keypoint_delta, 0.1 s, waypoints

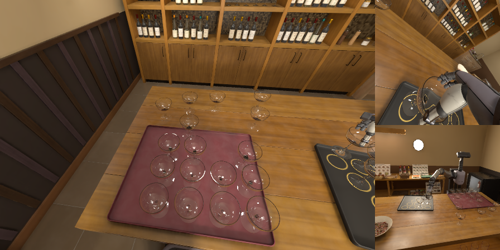R 634 413 339, 0 100 -1, 62 1 78, 81, tips 7 -9 103, 18 88 104, 3 89 103, -11 86 101. Base. Camera 1498, 0 72 69, 100 0 0

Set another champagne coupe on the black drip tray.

R503500498508500510496499492t499512503i500496501m500496500r500496501 B500500500
